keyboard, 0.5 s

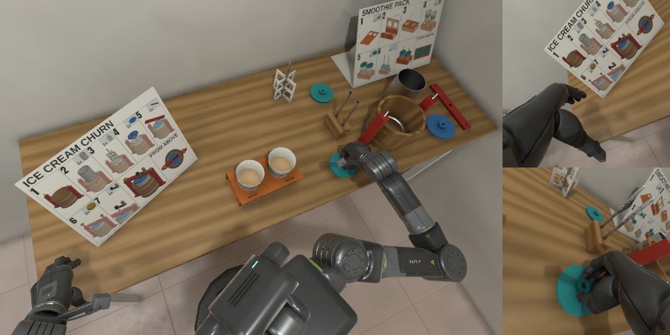R 402 903 450, 0 100 0, 3 0 100, 19, tips 15 30 123, 21 65 126, 4 63 125, -13 58 122, -28 60 109. L -338 753 35, 0 100 0, 49 0 -87, 96, tips 15 12 123, 21 -104 125, 4 -106 125, -13 -107 121, -28 -104 102. Base. Camera 949, 7 90 42, 100 -8 0

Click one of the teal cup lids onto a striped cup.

R> a33 r103 s8 q4 x15 thumb -1 -5 2 index 0 2 1 middle -1 2 1
